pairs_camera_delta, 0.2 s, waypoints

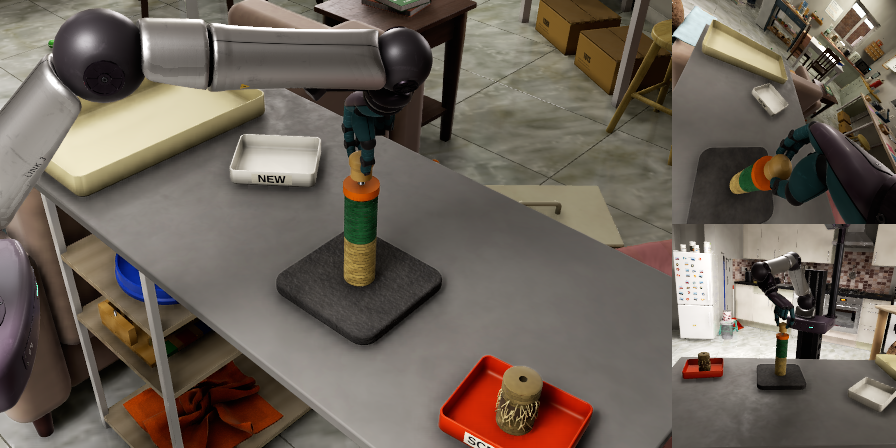R 37 -99 1180, -1 80 60, -23 -59 78, 30, tips 14 23 124, 24 68 125, 6 69 125, -10 43 56, -22 41 51. Base. Camera 889, 0 -80 -60

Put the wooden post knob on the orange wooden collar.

position x=+0 y=+6 z=+5 rotation rx=+0.0 ry=+0.0 rz=+0.1 grip=-15 thumb thumb_x=+2 thumb_y=+19 thumb_z=-5 index index_x=-1 index_y=-10 index_z=-2 middle middle_x=+0 middle_y=-9 middle_z=-3 ring ring_x=+0 ring_y=-1 ring_z=+0 little little_x=+1 little_y=-1 little_z=+1 | base forward=+0 left=+0 turn_left=+0.0
